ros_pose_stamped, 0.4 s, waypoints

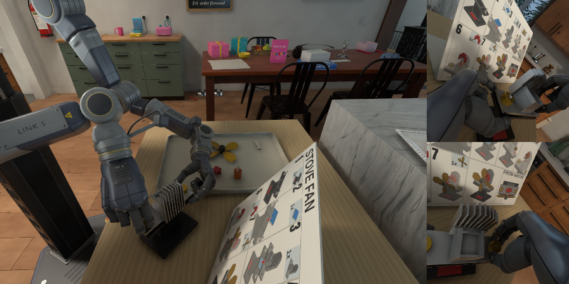R 538 -58 112, 0 1 -100, 79 -62 0, 15, tips 14 32 124, 24 61 125, 7 62 125, -9 40 63, -21 39 57. L 561 60 84, -19 -97 -17, -98 20 0, 28, tips 16 -19 124, 16 -79 125, 7 -45 63, -10 -43 56, -22 -42 51. Base. Camera 801 -249 497, -37 74 -56, 90 45 -1
right_pose: {position: {x: 0.5384, y: -0.0575, z: 0.1123}, orientation: {x: -0.899, y: -0.437, z: -0.002, w: 0.003}}
right_gripper: {position: 0.0148}
right_thumb: {thumb_x: 0.0143, thumb_y: 0.0320, thumb_z: 0.1236}
right_index: {index_x: 0.0241, index_y: 0.0615, index_z: 0.1252}
right_middle: {middle_x: 0.0065, middle_y: 0.0622, middle_z: 0.1249}
right_ring: {ring_x: -0.0094, ring_y: 0.0399, ring_z: 0.0633}
right_little: {little_x: -0.0209, little_y: 0.0393, little_z: 0.0570}
left_pose: {position: {x: 0.5607, y: 0.0598, z: 0.0835}, orientation: {x: 0.485, y: -0.591, z: 0.407, w: 0.499}}
left_gripper: {position: 0.0284}
left_thumb: {thumb_x: 0.0160, thumb_y: -0.0187, thumb_z: 0.1243}
left_index: {index_x: 0.0161, index_y: -0.0789, index_z: 0.1253}
left_middle: {middle_x: 0.0066, middle_y: -0.0451, middle_z: 0.0625}
left_ring: {ring_x: -0.0103, ring_y: -0.0429, ring_z: 0.0558}
left_little: {little_x: -0.0218, little_y: -0.0419, little_z: 0.0506}
base: {forward: 0.0000, left: 0.0000, turn_left: 0.000}

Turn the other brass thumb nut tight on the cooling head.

right_pose: {position: {x: 0.5402, y: -0.0572, z: 0.1133}, orientation: {x: -0.999, y: -0.037, z: -0.003, w: 0.002}}
right_gripper: {position: 0.0000}
right_thumb: {thumb_x: 0.0169, thumb_y: 0.0501, thumb_z: 0.1175}
right_index: {index_x: 0.0220, index_y: 0.0521, index_z: 0.1220}
right_middle: {middle_x: 0.0054, middle_y: 0.0531, middle_z: 0.1207}
right_ring: {ring_x: -0.0095, ring_y: 0.0403, ring_z: 0.0611}
right_little: {little_x: -0.0209, little_y: 0.0393, little_z: 0.0550}
left_pose: {position: {x: 0.5611, y: 0.0604, z: 0.0837}, orientation: {x: 0.486, y: -0.591, z: 0.408, w: 0.499}}
left_gripper: {position: 0.0134}
left_thumb: {thumb_x: 0.0195, thumb_y: -0.0526, thumb_z: 0.1133}
left_index: {index_x: 0.0194, index_y: -0.0447, index_z: 0.1152}
left_middle: {middle_x: 0.0066, middle_y: -0.0443, middle_z: 0.0630}
left_ring: {ring_x: -0.0105, ring_y: -0.0432, ring_z: 0.0556}
left_little: {little_x: -0.0214, little_y: -0.0419, little_z: 0.0505}
